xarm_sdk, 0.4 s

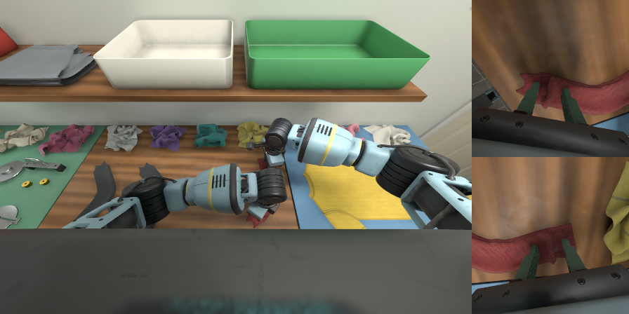R 518 -134 803, 9 -1 -100, 98 20 9, 42. L 331 -83 804, 6 1 -100, 80 -60 4, 40. Base. Head 0 54. Camera 155 0 1363, 58 0 -81, 0 -100 0
right.set_servo_cartesian([518.2, -134.1, 802.9, 175.0, 1.4, 101.3])
right.set_gripper_position(323)
left.set_servo_cartesian([330.9, -82.6, 803.9, 177.7, -2.3, 53.3])
left.set_gripper_position(312)
base.move(0.0, 0.0, 0.0)
head.move(0.1, 54.4)

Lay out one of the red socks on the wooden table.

right.set_servo_cartesian([523.4, -133.7, 818.4, 174.9, 1.4, 100.8])
right.set_gripper_position(387)
left.set_servo_cartesian([325.9, -79.2, 823.3, 179.7, -0.8, 53.3])
left.set_gripper_position(389)
head.move(0.0, 54.3)
